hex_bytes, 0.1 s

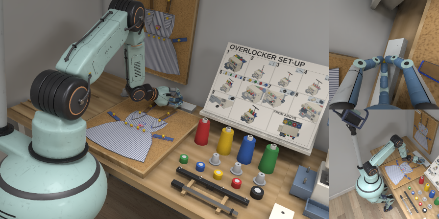R 131 640 1242, 81 35 47, -30 94 -18, 5, tips 0 -10 146, 9 5 146, -10 6 146. Base. Camera 668, 5 49 87, 100 -9 0

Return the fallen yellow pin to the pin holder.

800800800800800800FFF800800800800800800800800800800800800
